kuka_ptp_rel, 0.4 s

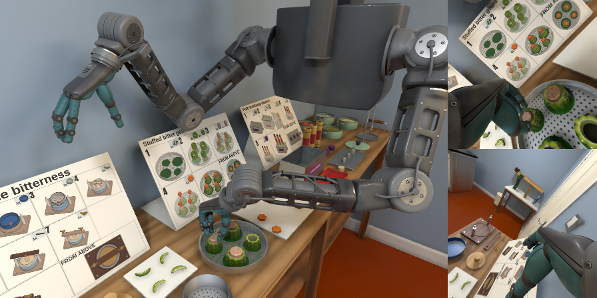R joints 45 20 -11 100 21 -103 14, 621 -265 1224, 0 0 -100, 100 0 0, 96, tips 15 -12 123, 21 106 124, 4 106 125, -13 107 122. L joints 25 9 -54 88 46 -65 -49, 419 -106 896, 15 0 -99, 10 99 1, 26, tips 16 -25 124, 24 -67 125, 6 -66 125, -10 -43 56. Torso joints 495. Camera 888 315 1427, -71 -58 -40, -63 77 0

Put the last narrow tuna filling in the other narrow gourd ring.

R: PTP_REL {A1 -0.08, A2 0.01, A3 0.01, A4 0.11, A5 0.01, A6 -0.05, A7 0.04}
L: PTP_REL {A1 -2.76, A2 2.53, A3 2.65, A4 10.15, A5 -2.25, A6 -3.09, A7 10.15}
L: GRIP(38.3)
L: SET_thumb({thumb_x -1.1, thumb_y 0.0, thumb_z -0.1})
L: SET_middle({middle_x 0.0, middle_y 0.1, middle_z -0.2})
L: SET_ring({ring_x 0.1, ring_y 1.6, ring_z 7.3})
